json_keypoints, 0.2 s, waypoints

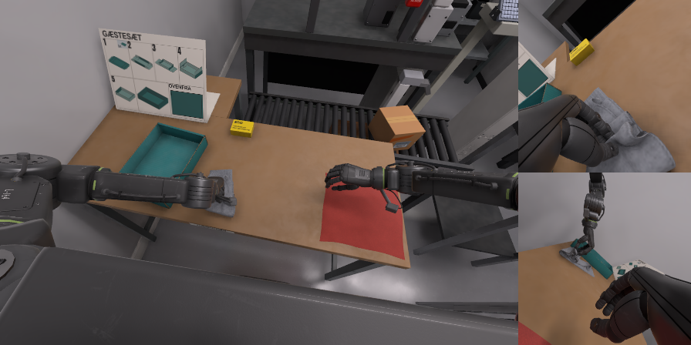R 455 -169 882, 6 46 -89, 13 88 46, 12, tips 12 27 104, 18 51 105, 3 51 105, -11 52 102, -23 54 91. L 386 176 838, -14 -1 -99, -99 -10 14, 2, tips 13 -30 105, 18 -44 106, 3 -45 105, -11 -38 102, -23 -40 92. Base. Head 8 59. Camera 121 10 1473, 51 7 -86, 14 -99 0
{"right": {"points": [447.7, -224.0, 988.3, 453.2, -182.6, 874.7, 457.2, -154.8, 889.4], "thumb": [12.4, 27.0, 104.3], "index": [17.6, 51.4, 105.2], "middle": [3.3, 51.3, 105.4], "ring": [-10.8, 52.0, 102.2], "little": [-23.4, 54.1, 91.5]}, "left": {"points": [403.0, 177.3, 956.4, 375.3, 174.5, 839.1, 397.3, 176.6, 836.0], "thumb": [12.9, -29.7, 104.7], "index": [17.7, -44.3, 105.5], "middle": [3.0, -45.0, 105.3], "ring": [-10.9, -38.4, 101.7], "little": [-23.3, -40.3, 91.8]}, "base": [0.0, 0.0, 0.000], "head": [0.145, 1.027]}

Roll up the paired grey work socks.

{"right": {"points": [447.8, -224.2, 988.2, 453.3, -182.8, 874.6, 457.4, -154.9, 889.4], "thumb": [12.3, 26.7, 104.9], "index": [17.6, 51.6, 105.3], "middle": [3.3, 51.4, 105.5], "ring": [-10.8, 51.9, 102.3], "little": [-23.4, 54.0, 91.4]}, "left": {"points": [402.7, 177.2, 956.1, 376.6, 174.5, 838.6, 396.3, 176.4, 835.9], "thumb": [13.2, -32.0, 104.1], "index": [17.5, -42.8, 105.0], "middle": [3.0, -44.6, 105.2], "ring": [-10.9, -39.0, 102.5]}, "base": [0.0, -0.2, 0.000]}
